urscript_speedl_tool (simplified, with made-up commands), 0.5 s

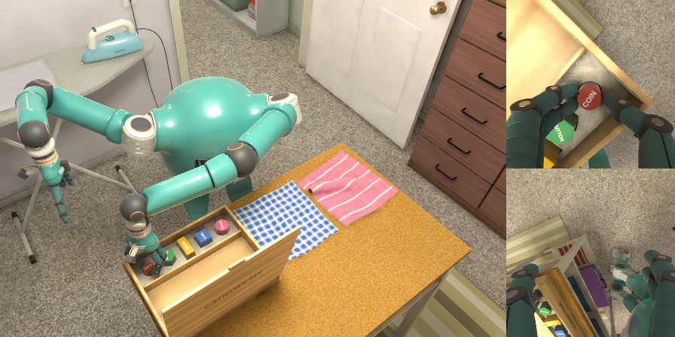R -538 961 753, 4 99 -10, -28 10 95, 126, tips 0 -75 146, 12 74 147, -12 74 147. L -302 1084 610, -2 99 -13, -97 1 26, 30, tips 0 24 145, 12 -24 147, -12 -23 147. Base. Camera 1136, 0 74 67, 100 0 0

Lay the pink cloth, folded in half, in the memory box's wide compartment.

right: speedl(in_tool([0.000, 0.000, 0.000, 0.00, 0.00, 0.00]), a=5)
right: rq_move(0)
right: set_thumb([0.000, 0.000, 0.000])
right: set_index([0.000, 0.000, 0.000])
right: set_middle([0.000, 0.000, 0.000])
left: speedl(in_tool([0.007, 0.000, -0.055, 0.00, 0.00, 0.00]), a=5)
left: rq_move(193)
left: set_thumb([0.000, 0.000, 0.000])
left: set_index([0.000, 0.000, 0.000])
left: set_middle([0.000, 0.000, 0.000])
set_base([0.000, 0.000, 0.000])
